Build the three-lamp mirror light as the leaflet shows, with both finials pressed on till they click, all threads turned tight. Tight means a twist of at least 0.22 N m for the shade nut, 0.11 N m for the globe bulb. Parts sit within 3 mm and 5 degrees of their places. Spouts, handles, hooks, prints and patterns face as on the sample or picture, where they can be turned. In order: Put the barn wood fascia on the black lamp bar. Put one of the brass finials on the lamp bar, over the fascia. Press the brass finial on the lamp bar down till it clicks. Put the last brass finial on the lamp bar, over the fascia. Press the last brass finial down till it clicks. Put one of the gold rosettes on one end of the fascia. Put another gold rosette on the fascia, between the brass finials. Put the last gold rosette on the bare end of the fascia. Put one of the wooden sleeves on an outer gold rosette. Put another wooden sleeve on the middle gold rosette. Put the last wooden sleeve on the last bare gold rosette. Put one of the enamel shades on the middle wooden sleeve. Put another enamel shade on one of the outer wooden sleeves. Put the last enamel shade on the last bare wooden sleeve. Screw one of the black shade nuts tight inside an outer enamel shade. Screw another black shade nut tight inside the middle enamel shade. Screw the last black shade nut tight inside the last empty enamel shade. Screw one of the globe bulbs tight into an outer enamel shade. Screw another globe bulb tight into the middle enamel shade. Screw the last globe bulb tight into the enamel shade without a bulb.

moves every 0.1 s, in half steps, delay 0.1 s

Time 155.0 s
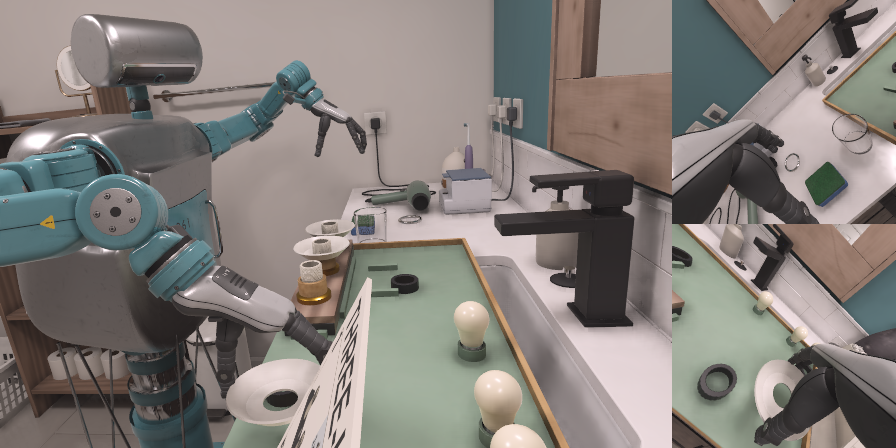C516 R475569351500600500599500485096t514503626i521617618m504617620e379523339 L500536544500600500401500513096t515512623i521394624m504394625e437515603

R510460600500506500500
R509466602500506500500
R509468602500506500500
R511468601502506499500
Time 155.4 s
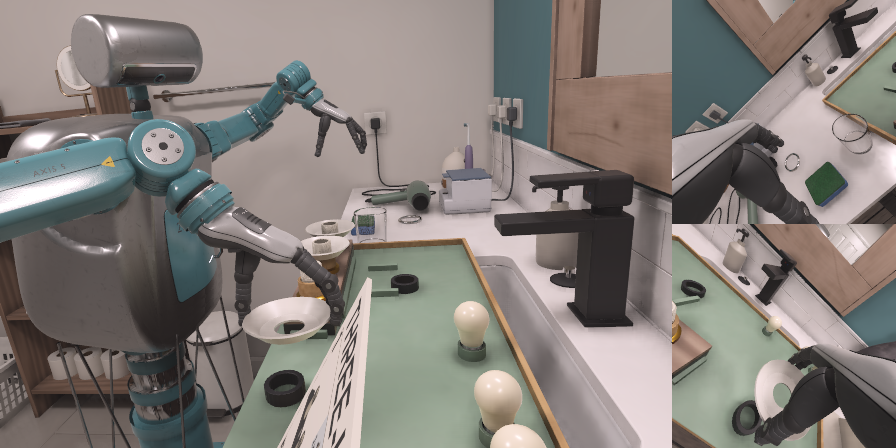C516 R476560372500600499598500480096t514503626i521617618m504617620e389522338 L500536544500600500401500513096t515512623i521394624m504394625e437515603

R509468602503506501500e601474504
R509470602501508502500
R508468601500508500500
R509470602500506500500
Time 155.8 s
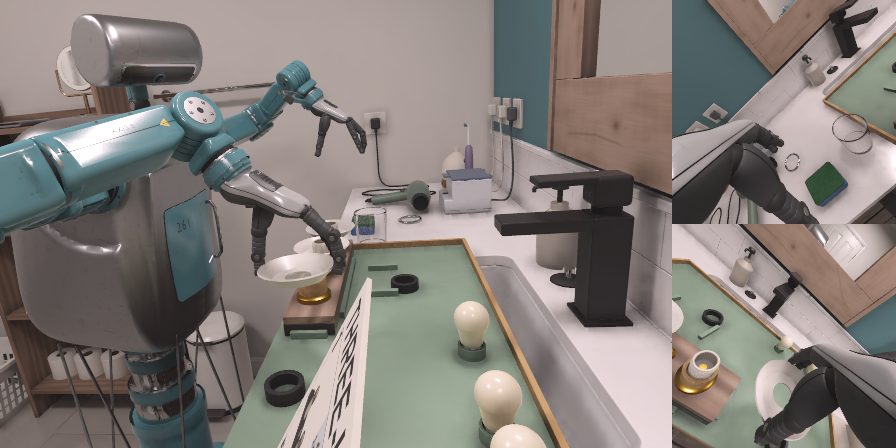C516 R478554394500600499597500475096t514503626i521617618m504617620e410517339 L500536544500600500401500513096t515512623i521394624m504394625e437515603

R509472602500506500500
R508482601500508500500
R507498592501508502500e599470568
R506524560503506501500e560488548
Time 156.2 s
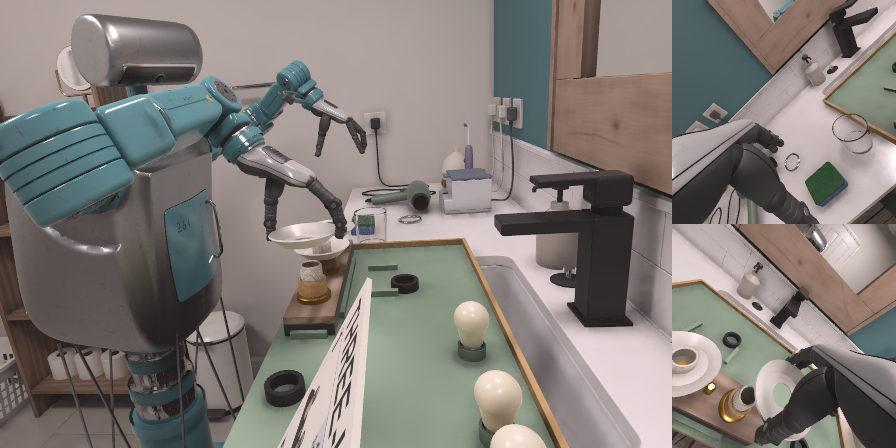C516 R480549415500600499595500470096t514503626i521617618m504617620e436509350 L500536544500600500401500513096t515512623i521394624m504394625e437515603

R503546524
R499548503
R497536499500500500500
R500518500
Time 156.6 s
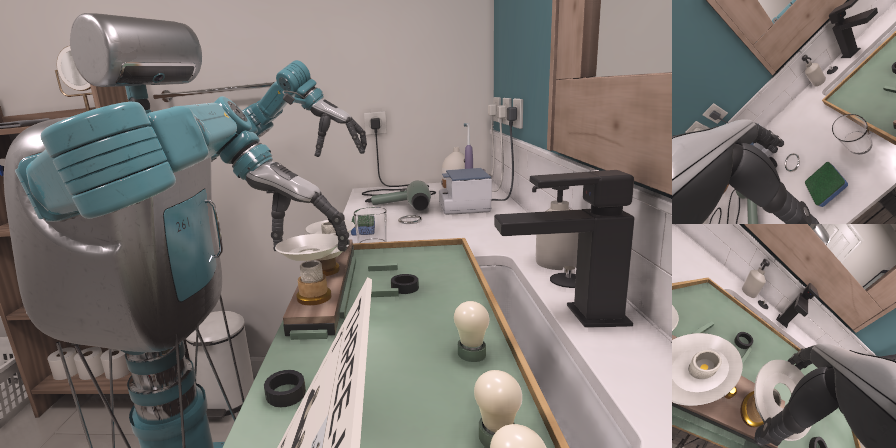C516 R481557420500600500595500468096t514503626i521617618m504617620e444510356 L500536544500600500401500513096t515512623i521394624m504394625e437515603

hold
R500500500
hold
hold
R498504501506500499500
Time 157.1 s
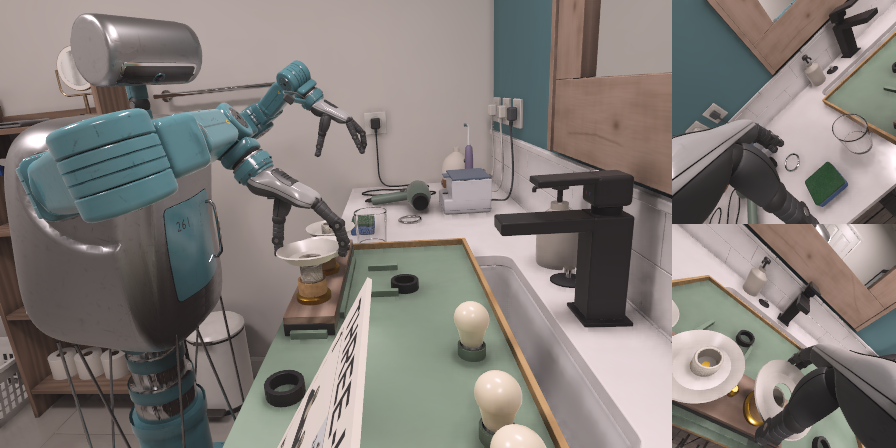C516 R481559421500600500595500468096t514503626i521617618m504617620e445512356 L500536544500600500401500513096t515512623i521394624m504394625e437515603

R498510501511500498500
R498514501509500499500
R500518500
R501524502
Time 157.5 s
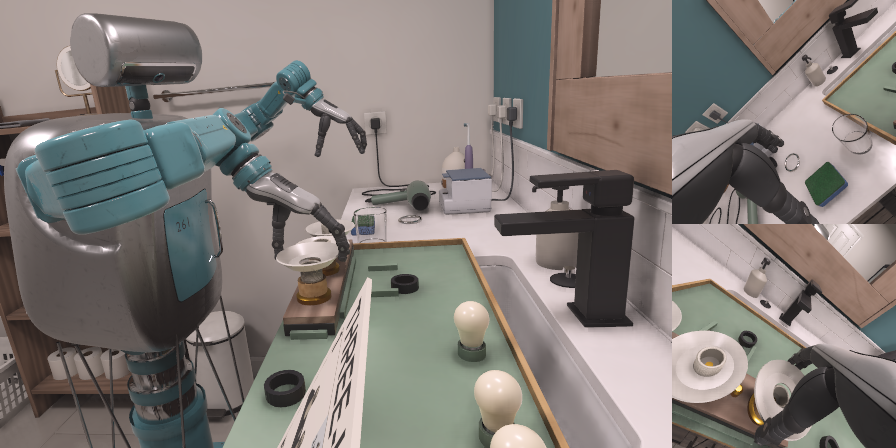C516 R480561421501600505595501468096t514503626i521617618m504617620e443514354 L500536544500600500401500513096t515512623i521394624m504394625e437515603

R500528500
R500526500
R500520500
R500510500
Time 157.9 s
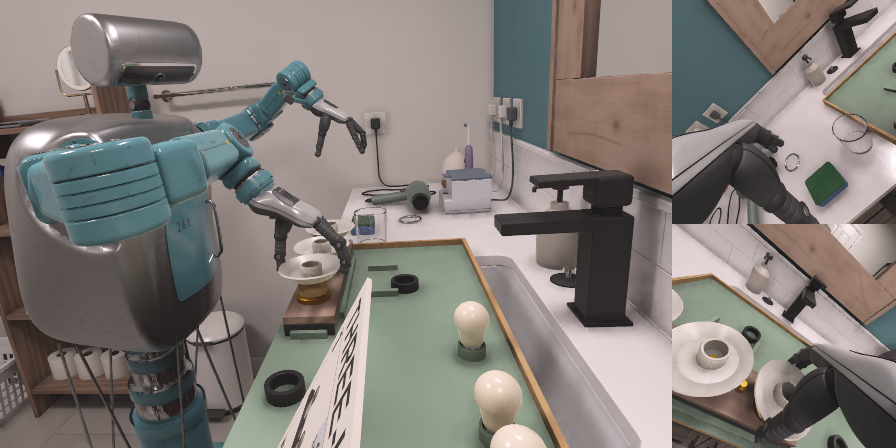C516 R481567421501600505595501468096t514503626i521617618m504617620e443517354 L500536544500600500401500513096t515512623i521394624m504394625e437515603

hold
hold
Rt500508501i500497501m500496501
R500500500500498500500t500503500i500499500m500499500
Rt500499500i500501500m500501500
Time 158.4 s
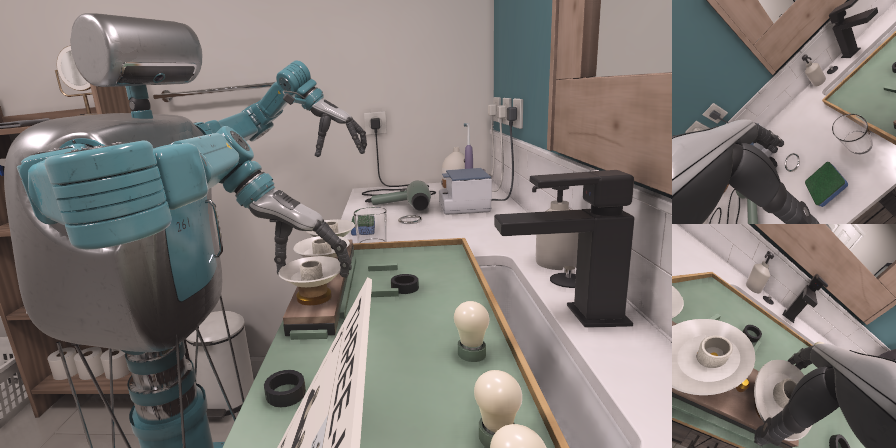C516 R481567421501600505595501468096t514503626i521617618m504618620e443518354 L500536544500600500401500513096t515512623i521394624m504394625e437515603

Rt500499500i500501499m500501499
Rt500498500i500502498m500502498
Rt500498500i500502498m500502498
R502498499t500494499i500505496m500505496
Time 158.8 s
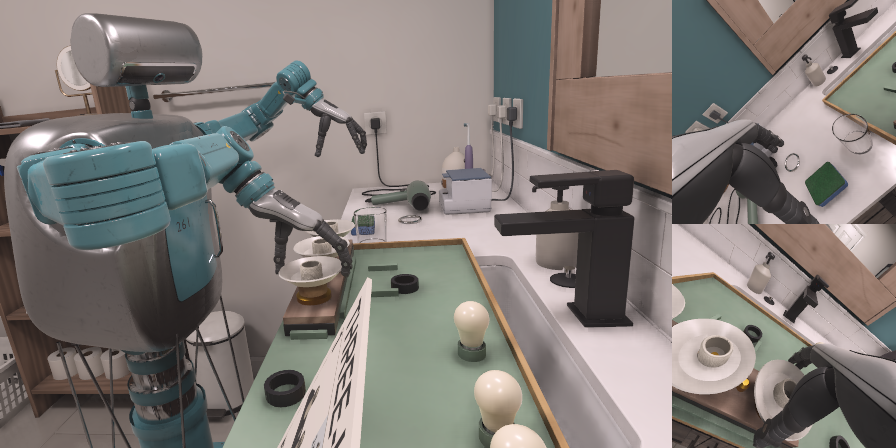C516 R481567421501600505595501469096t514500626i521619617m504620619e443518354 L500536544500600500401500513096t515512623i521394624m504394625e437515603

Rt500483494i500507495m500506495
R504496500t498480492i500504497m500503497
R506494499t498484492i500499500m500499500
R508488498t498491495i500496503m500496502
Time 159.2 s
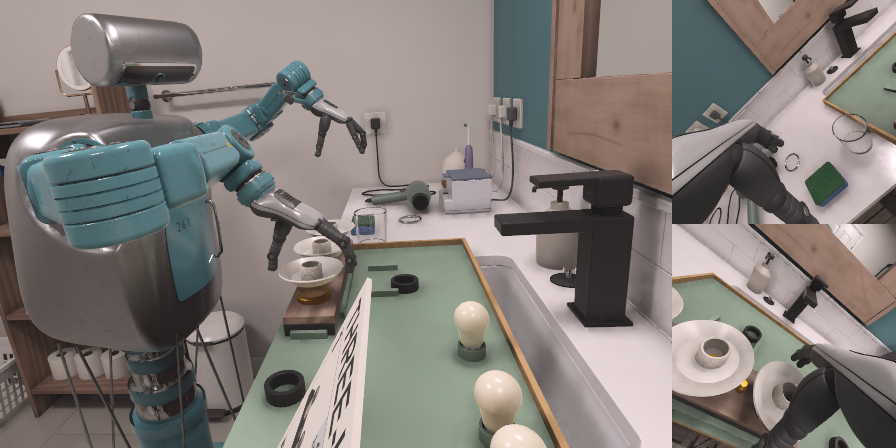C516 R481567421501600505595501469096t513483620i521624612m504625614e443518354 L500536544500600500401500513096t515512623i521394624m504394625e437515603

R505482497t502495497i500496503m500495503
R502478499i500496504m500496503
R498472501i500497502
R497454502
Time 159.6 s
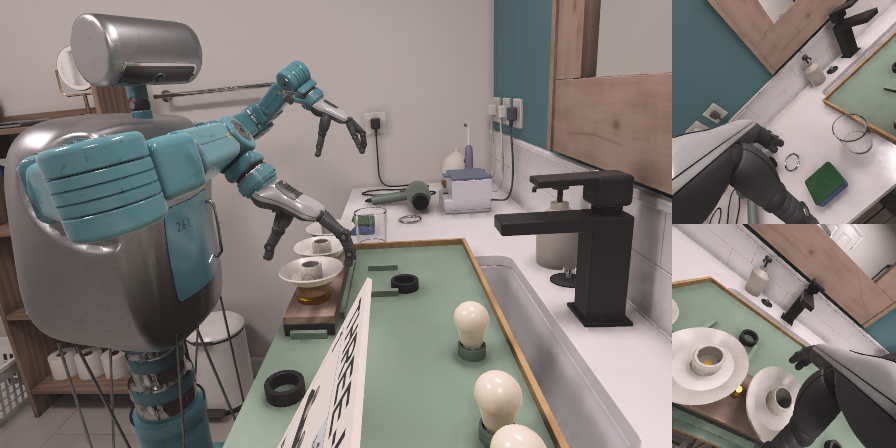C516 R482563420501600505595501469096t515476616i521620616m504619618e443516354 L500536544500600500401500513096t515512623i521394624m504394625e437515603

R497436502m500499500e497462502
R494426501e493452504
R494426501
R497444502
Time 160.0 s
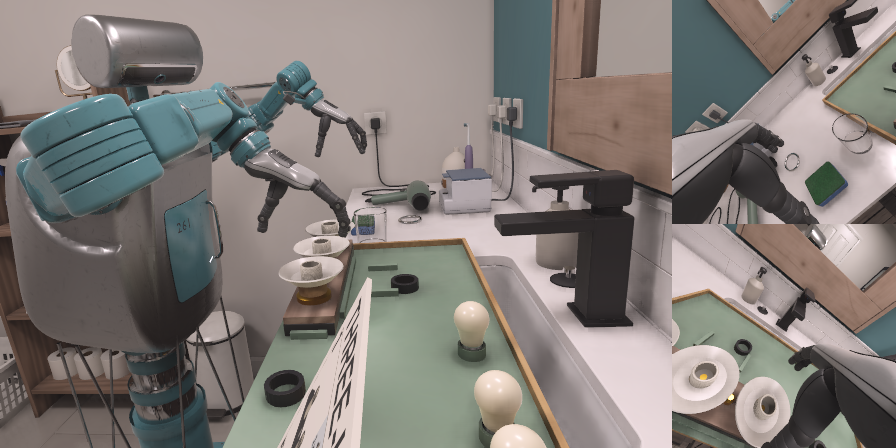C516 R481549421501600505595501469096t515476616i521618617m504618618e442509354 L500536544500600500401500513096t515512623i521394624m504394625e437515603

R497468502
R498486501
hold
hold
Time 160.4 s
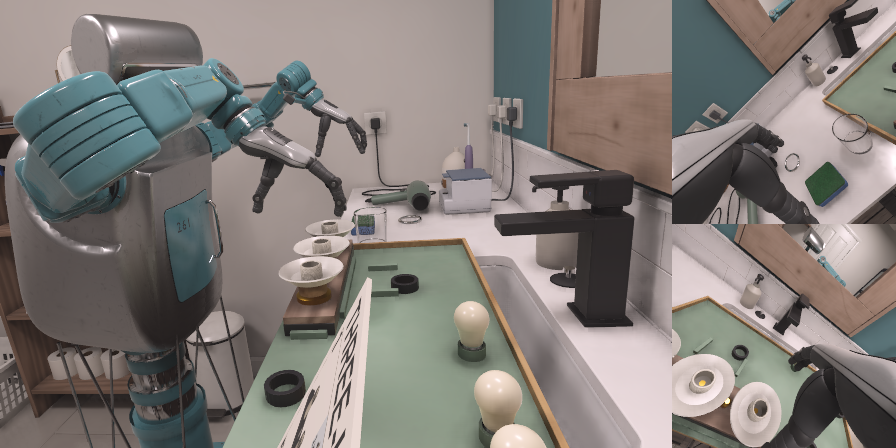C516 R480543421501600505595501469096t515476616i521618617m504618618e441504355 L500536544500600500401500513096t515512623i521394624m504394625e437515603

hold
Ri500499501
Rt500502502i501496503m501498501
Rt503506505i502492506m501495504
Rt501510506i502490506m502491506
Rt501510505i501491505m502490506
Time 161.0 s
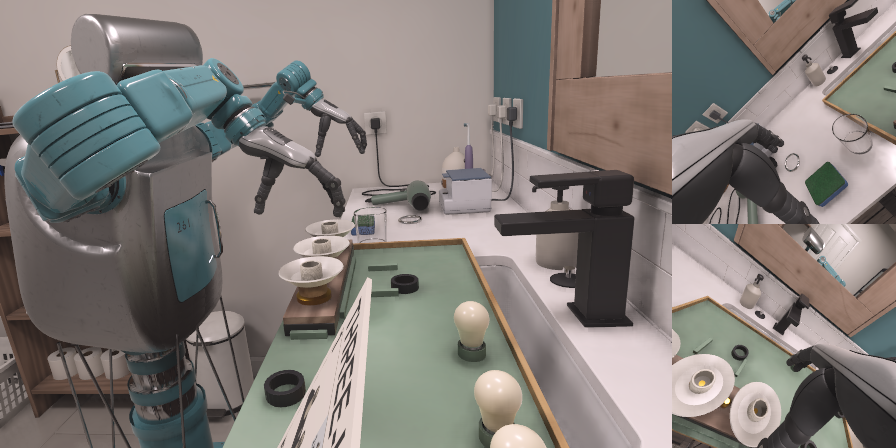C516 R480543421501600505595501469096t516479620i523613621m505615621e441504355 L500536544500600500401500513096t515512623i521394624m504394625e437515603

Rt499507502
Rt499503501
hold
hold
R512504504t500510502i501496501m500496500
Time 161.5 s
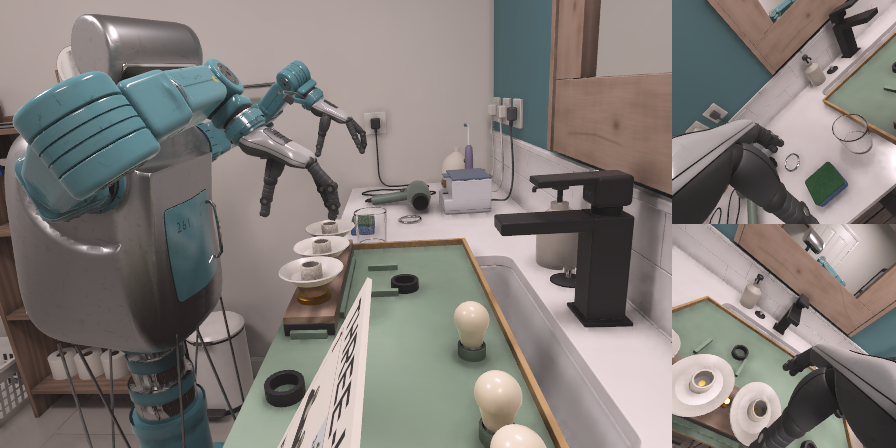C516 R480543421501600505595501469096t515487623i523604625m507606625e441504355 L500536544500600500401500513096t515512623i521394624m504394625e437515603

R528508511t500512502i501490501m500490500
R552518520497500499500t500512501i500490500m500488500
R573528528t500511500m500488500
R588534533497500499500t499509500i500493499m500488500
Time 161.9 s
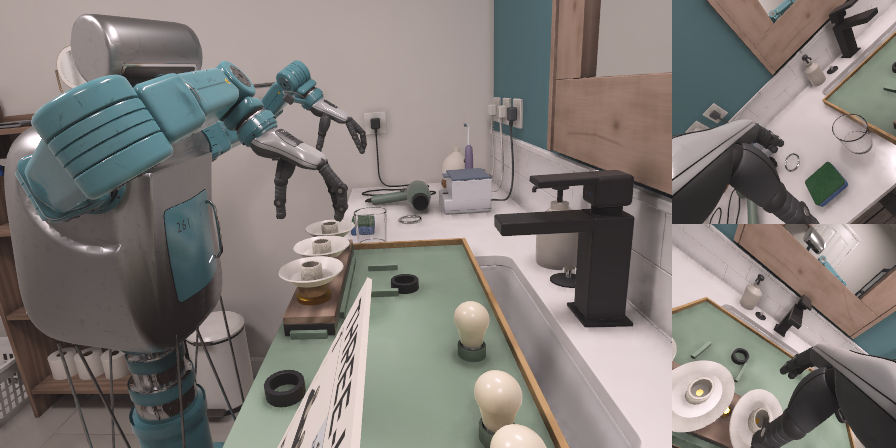C516 R486545423501600504595501468081t516499625i524593627m507597625e445505358 L500536544500600500401500513096t515512623i521394624m504394625e437515603

R595536536497500499500t500501500i500501500m500499500e548514548
R596536537497500499500t500510500i500495500m500495500e547512553
R596538537t500503500i500497500e547516561
R595548536497500499500
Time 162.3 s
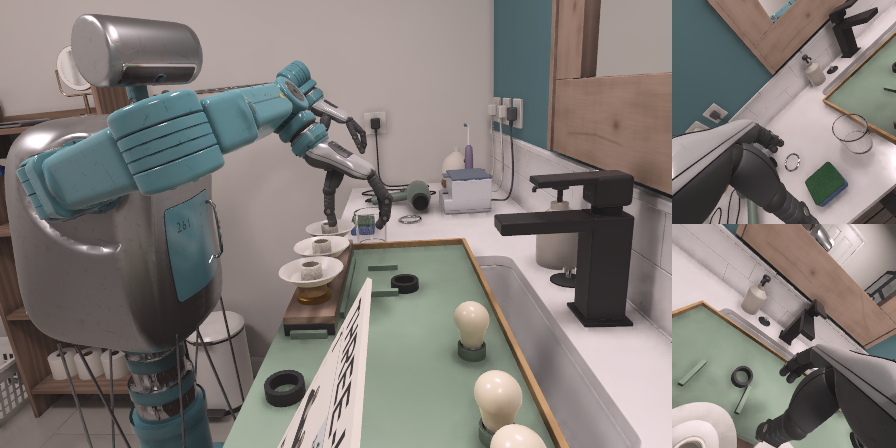C516 R506552430500600502595501468068t515507625i524590626m507589626e456509369 L500536544500600500401500513096t515512623i521394624m504394625e437515603

R585556532t500499500i500500499
R556570522499500498500t500511499i500495500m500494499
R525576510499500498500t500499500i500499500m500499500
R506564501i500499500m500501500
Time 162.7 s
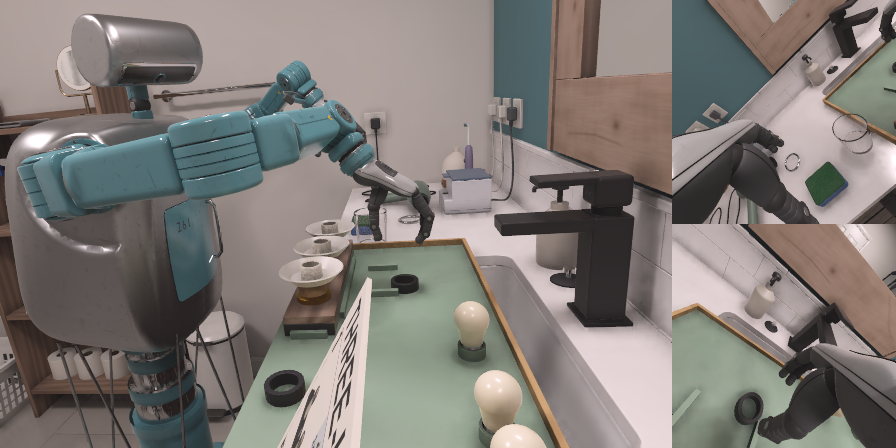C516 R523564437499600500595501468058t515512625i523586625m506583625e464515380 L500536544500600500401500513096t515512623i521394624m504394625e437515603

R500540500t500494500
R500520500e500504500
hold
hold
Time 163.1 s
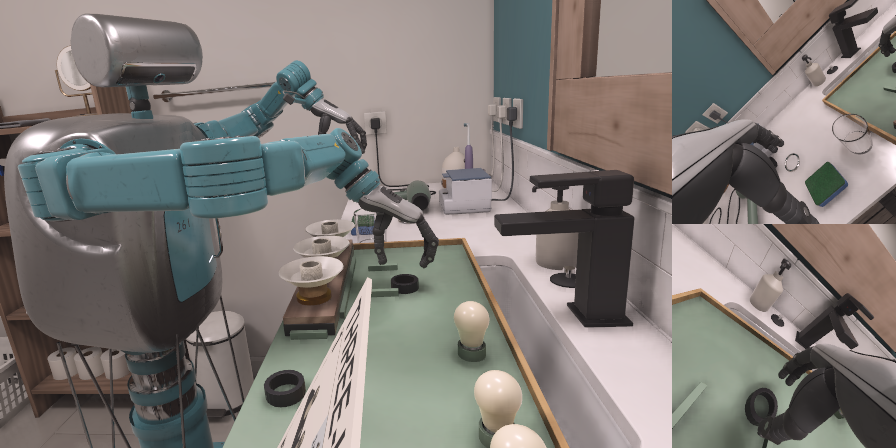C516 R523574437500600500595500468060t515509625i524584625m506584625e464520380 L500536544500600500401500513096t515512623i521394624m504394625e437515603

hold
R500510500
R500524500
R500536500
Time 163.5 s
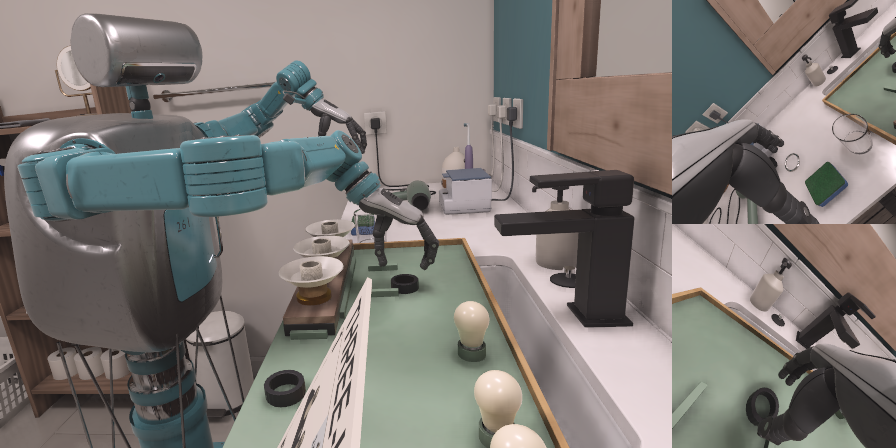C516 R523575437500600500595500468060t515509625i524584625m506584625e464520380 L500536544500600500401500513096t515512623i521394624m504394625e437515603

R500542500
R500536500
R498524501499500498500
R498512501
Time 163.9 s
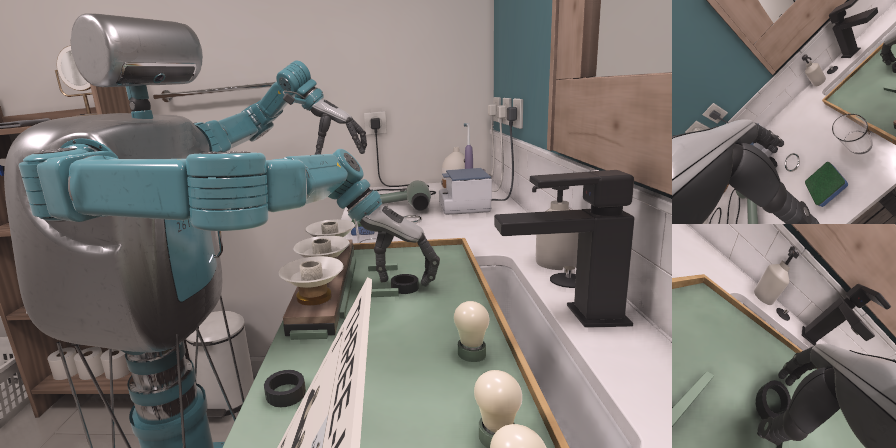C516 R524583437500600500595500468060t515509625i524584625m506584625e464525381 L500536544500600500401500513096t515512623i521394624m504394625e437515603

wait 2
Rt500502500i500497500m500497500
Rt500504500i500495500m500495500
Rt500504500i500495500m500495500
Rt500504500i500495500m500495500
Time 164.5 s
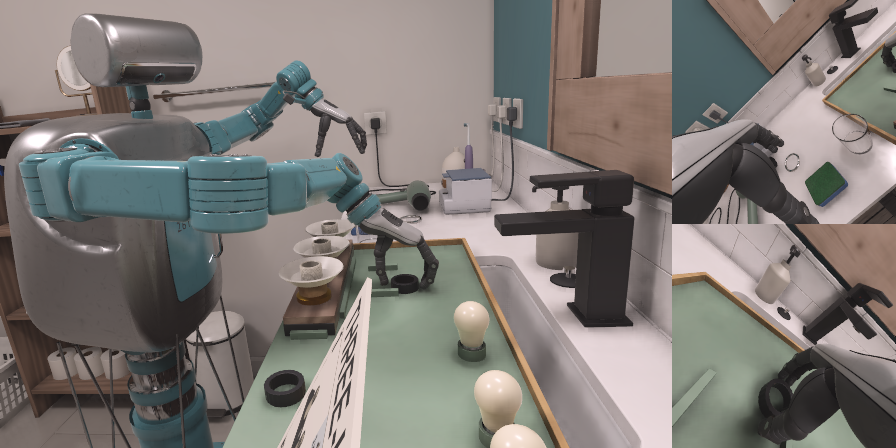C516 R523584437501600500595499468056t515511625i523582625m506582625e464525381 L500536544500600500401500513096t515512623i521394624m504394625e437515603

Rt500504500i500495500m500495500
Rt500504500i500495500m500495500
Rt500504500i500495500m500495500
Rt500499500i500495500m500501500
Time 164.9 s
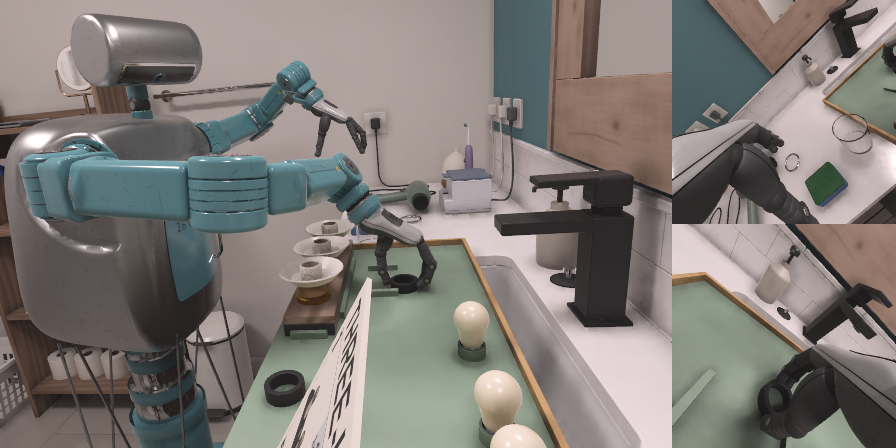C516 R523584437501600500595499468046t515515625i523576625m506576625e464525381 L500536544500600500401500513096t515512623i521394624m504394625e437515603

Rt500505499i500499500m500498499
Rt501515498i500496499m500494498
Rt502523495i499492498m500490497
Rt502523495i499490498m500489497
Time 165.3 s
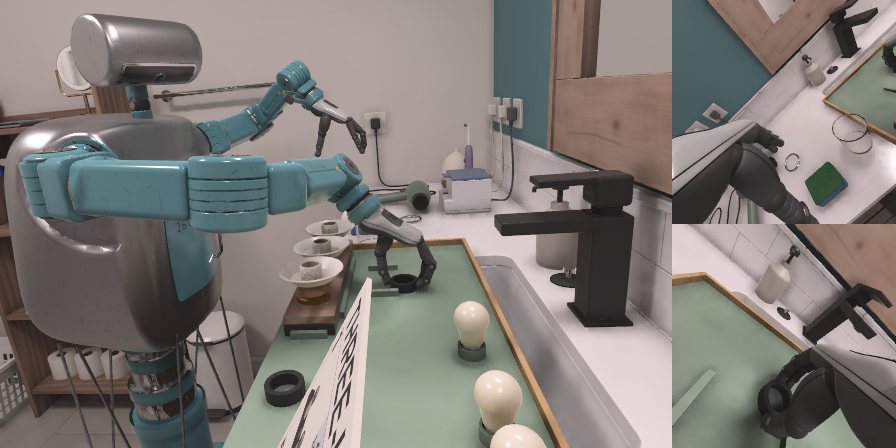C516 R523584437501600500595499468044t515516624i524574625m506575625e464525381 L500536544500600500401500513096t515512623i521394624m504394625e437515603

R500498500t501523495i499488498m499487497
R500488500
R500472500
R500446500e498466497
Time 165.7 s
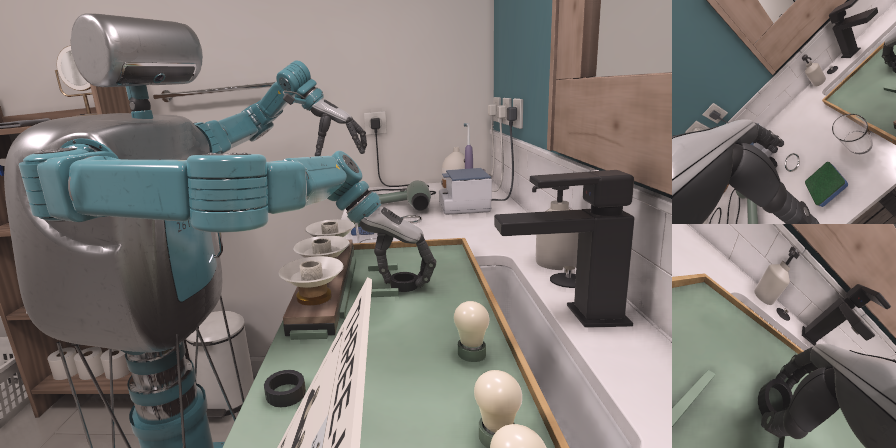C516 R523582437501600500595499468042t515517624i524574625m506575625e464525381 L500536544500600500401500513096t515512623i521394624m504394625e437515603

R500424500e498454497
R500416500e497452499
R498422501501498502500
R498438504500488500500
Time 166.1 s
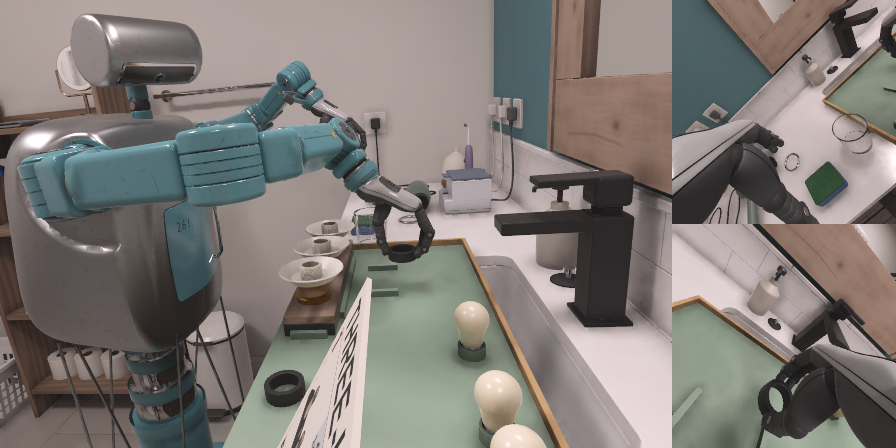C516 R523567437501600500595499468042t515517624i524574625m506575625e464517380 L500536544500600500401500513096t515512623i521394624m504394625e437515603

R493460507500476500500
R484472517500468500500
R476476529500464500500
R463480544500464500500
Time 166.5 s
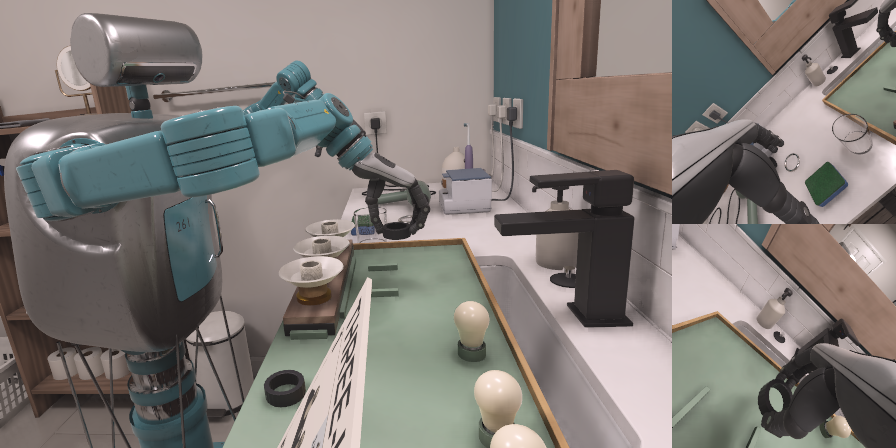C516 R521558440501600500599499486042t515517624i524574625m506575625e462513378 L500536544500600500401500513096t515512623i521394624m504394625e437515603

R453484553500464500500
R448488560500464500500
R448490560501464502500e504488510
R451492558499464503500
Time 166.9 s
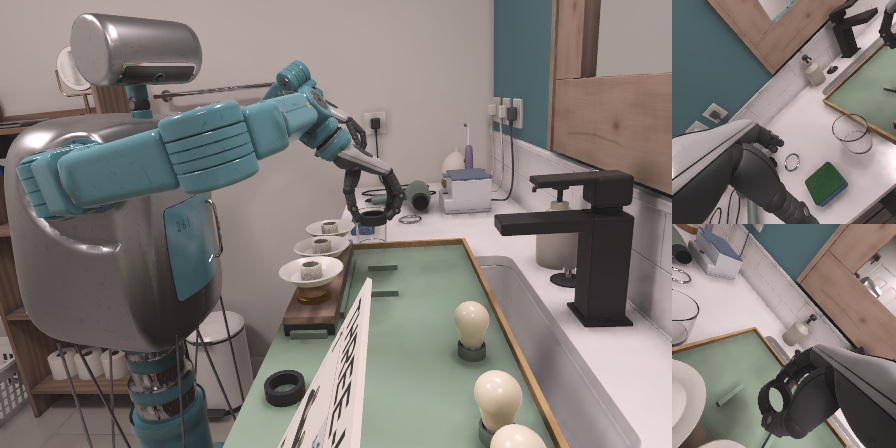C516 R511555451501600500599499513042t515517624i524574625m506575625e462511378 L500536544500600500401500513096t515512623i521394624m504394625e437515603

R452492555500464500500
R448494560500466500500
R444496562500466500500
R450500559500464500500
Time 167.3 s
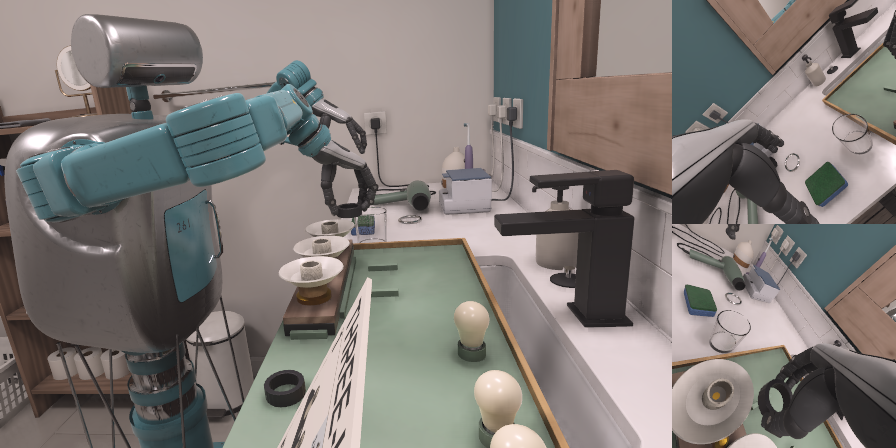C516 R500553464501600500592499538042t515517624i524574625m506575625e463510381 L500536544500600500401500513096t515512623i521394624m504394625e437515603

R456504551501464502500
R466510537501464502500
R478514525500464500500
R488520515500472500500
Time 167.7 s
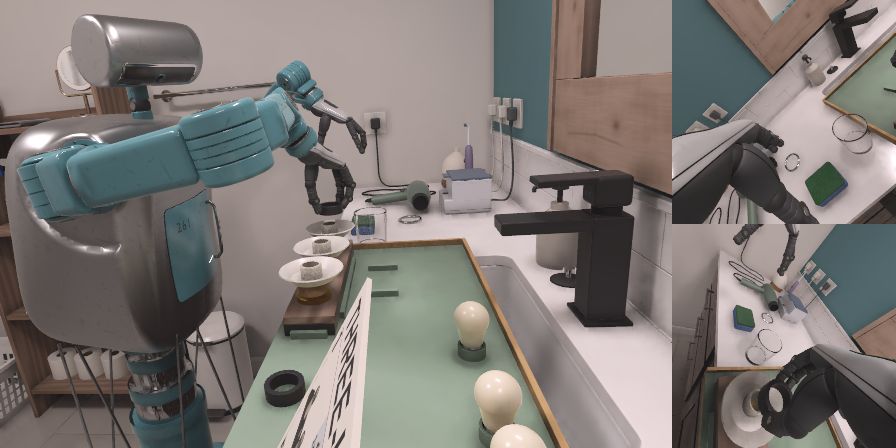C516 R491555474501600500579500562042t515517624i524574625m506575625e465511385 L500536544500600500401500513096t515512623i521394624m504394625e437515603

R494520506501478502500i498488497m501488496
R500512500501466502500e495512484
R502504499500448500500
R502500499500428500500
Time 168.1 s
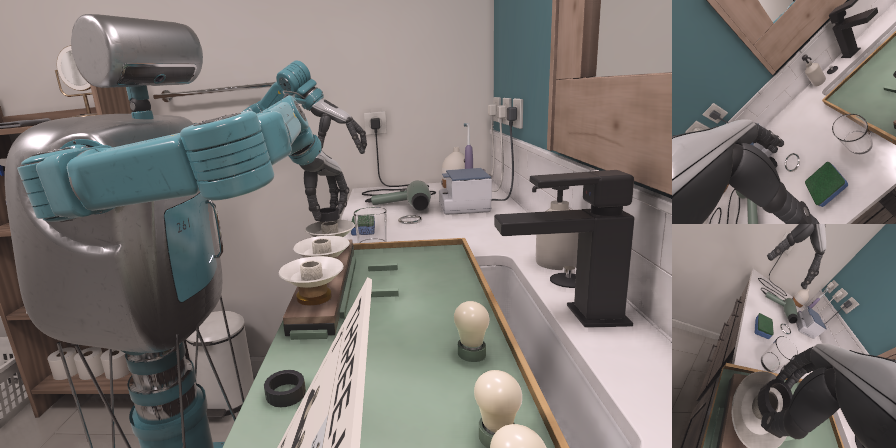C516 R490558475500600500562500579042t515517624i524573625m507574625e465515384 L500536544500600500401500513096t515512623i521394624m504394625e437515603

R500500500500410500500
R502500499500402500500
R500502500500398500500
R501500502499396498500
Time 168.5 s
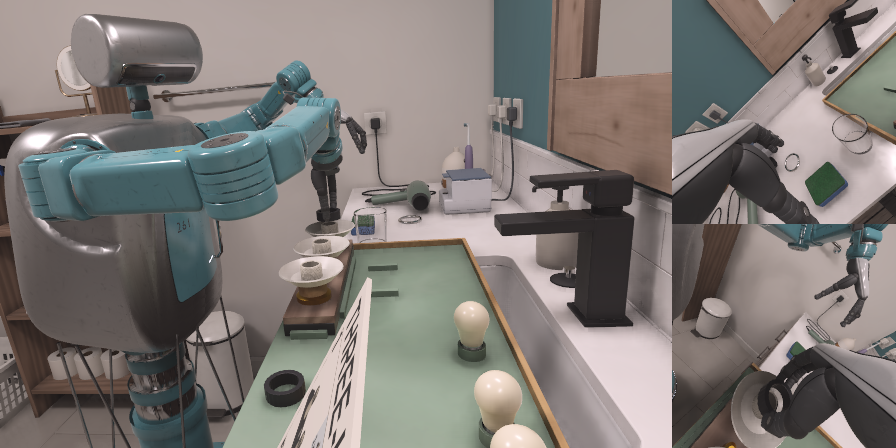C516 R491558475500600500502500600042t515517624i524573625m507574625e466521385 L500536544500600500401500513096t515512623i521394624m504394625e437515603

R499500503499396498500
R498500501500396500500
R500500500500398500500e515488597
R500500500499412498500
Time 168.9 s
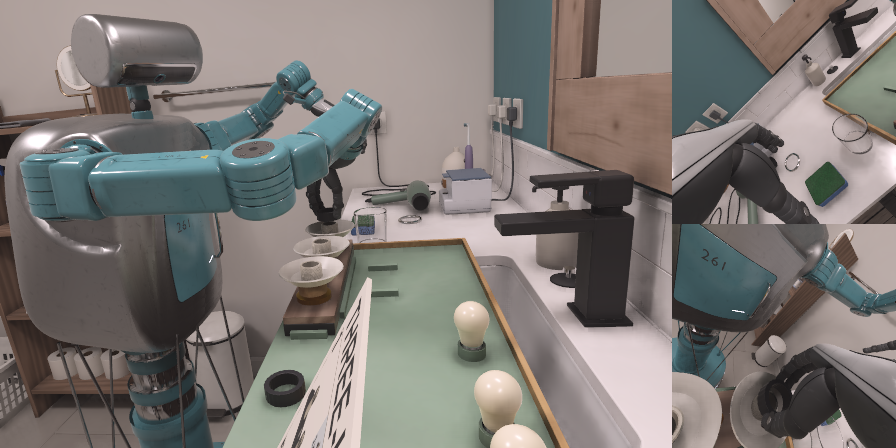C516 R490558475500600500432499573042t515517624i524573625m507574625e471525401 L500536544500600500401500513096t515512623i521394624m504394625e437515603

R500500500499432498500e503470569
R500500500499460498500
Rt503523495
hold
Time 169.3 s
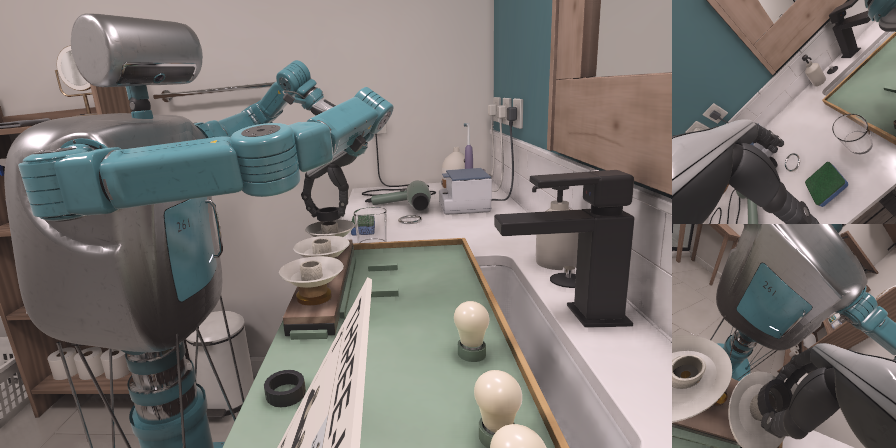C516 R490558475500600500408500539042t515517624i524573625m507574625e472521415 L500536544500600500401500513096t515512623i521394624m504394625e437515603

R502500499
hold
R500504500e501494497
R499510498e501494494
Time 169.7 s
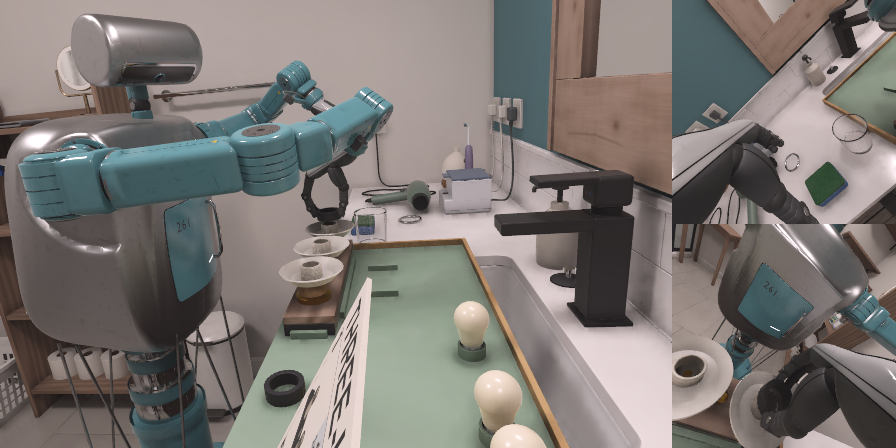C516 R490558475500600500408500539042t516517624i524573625m507574625e472521415 L500536544500600500401500513096t515512623i521394624m504394625e437515603

R501514497e500496496
R502516499e501498497
R500518500e501498497
R500520500e501500497
